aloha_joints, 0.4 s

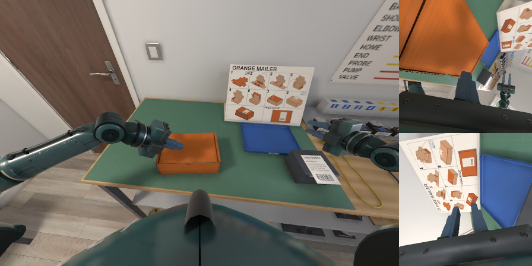R joints -46 74 33 114 72 -13 95, 487 -425 1012, 90 23 -36, -36 -4 -93, 23. L joints 50 55 -59 127 77 -52 86, 404 70 996, 26 -70 -66, 28 -60 75, 0. Torso joints 424. Base. Head 0 45. Camera 111 0 1354, 71 0 -71, 0 -100 0
[0.879, 0.966, -1.024, 2.220, 1.335, -0.909, 1.505, 0.00, -0.809, 1.291, 0.582, 1.991, 1.250, -0.227, 1.663, 0.21, 0.424, 0.000, 0.000, 0.000, 0.001, 0.785]

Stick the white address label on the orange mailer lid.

[0.880, 0.966, -1.023, 2.221, 1.335, -0.910, 1.507, 0.00, -0.642, 1.179, 0.496, 1.983, 0.957, -0.335, 1.853, 0.21, 0.424, 0.000, 0.000, 0.000, 0.002, 0.784]
